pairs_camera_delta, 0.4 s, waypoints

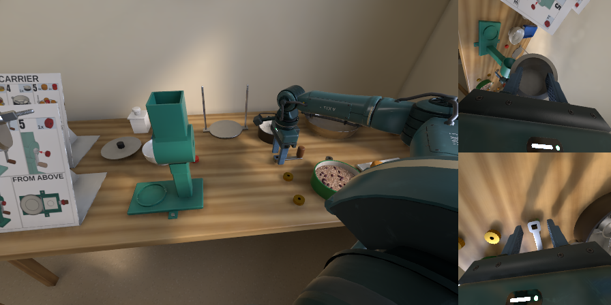R 169 9 694, -2 77 64, -14 -63 76, 50. L -356 -14 217, 20 -26 95, -34 -92 -18, 47. Base. Head -36 39. Camera 467, 0 -78 -63

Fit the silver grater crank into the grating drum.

R: position x=+0 y=+7 z=+6 rotation rx=+0.2 ry=+0.0 rz=+0.1 | L: position x=+0 y=+0 z=+0 rotation rx=+0.1 ry=+0.1 rz=-0.1 grip=+1 | base forward=+0 left=+0 turn_left=+0.0
